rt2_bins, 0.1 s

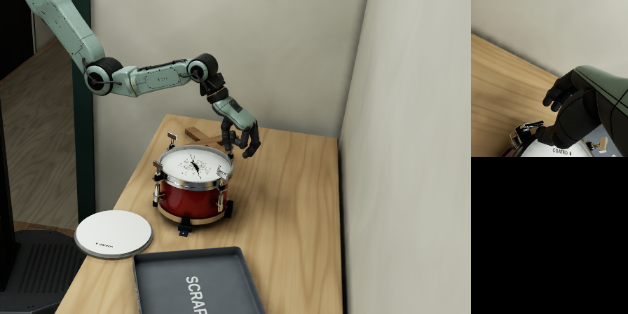R 724 -327 995, 0 0 -100, 88 -47 0, 40, tips 19 27 149, 31 85 150, 8 86 150, -14 49 79. Base. Camera 498 -1891 1848, 12 86 -49, 99 -9 9

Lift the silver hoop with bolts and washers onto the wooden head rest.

0 133 129 128 128 128 128 166 128 128 128 128 128 128 128 128 128 128 128 128 128 128 128
